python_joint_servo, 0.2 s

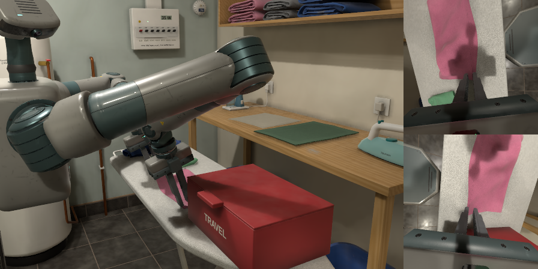R joints 112 23 -121 143 -114 67 33, 440 -92 903, 31 5 -95, 95 0 31, 14. L joints 92 45 -100 144 -114 81 11, 452 158 904, 29 -10 -95, -96 0 -30, 14. Torso joints 665. Base. Camera 37 -1008 1369, 44 86 -25, 89 -46 -2
right.servo_j([1.959, 0.409, -2.116, 2.491, -1.984, 1.169, 0.570])
right.gripper.move(0.014)
left.servo_j([1.614, 0.786, -1.738, 2.522, -1.985, 1.419, 0.195])
left.gripper.move(0.014)
torso.move(0.665)
base.move(0.000, 0.000, 0.000)

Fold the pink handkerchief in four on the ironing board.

right.servo_j([1.968, 0.421, -2.102, 2.488, -1.896, 1.136, 0.527])
left.servo_j([1.625, 0.792, -1.723, 2.518, -1.892, 1.407, 0.171])
